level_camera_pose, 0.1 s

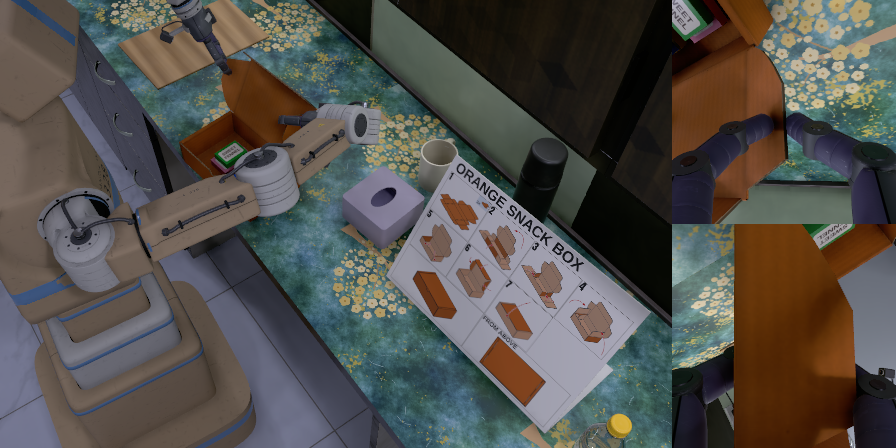R -99 1061 1066, -63 52 58, -77 -51 -37, 9, tips 0 -16 145, 0 9 144. L -248 1041 1220, 40 91 -11, -25 22 94, 7, tips 0 8 145, 0 -15 147. Base. Camera 2006, 0 80 60, 100 0 0
R475765517437552558423449463009t500500500i500500500 L438760555540591489475522594007t500500500i500500500 B500500500

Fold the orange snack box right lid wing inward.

R475765516437552558423448462000t500512495i500490496 L437760556542588477491530595029t500519500i500487499
